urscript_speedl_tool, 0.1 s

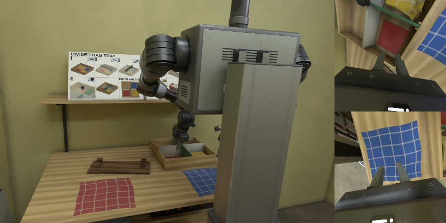R 306 480 1087, -32 94 -11, -33 0 94, 35. L 76 479 1222, -18 92 35, 41 39 -82, 28. Base. Camera 614, 1 22 98, 100 -4 0

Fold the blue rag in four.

speedl(in_tool([-0.047, -0.083, 0.011, -0.02, -0.01, 0.07]), a=5) # right
rq_move(165) # right
speedl(in_tool([-0.006, 0.222, -0.058, -0.31, 0.08, 0.16]), a=5) # left
rq_move(172) # left
set_base([0.000, 0.000, 0.00])
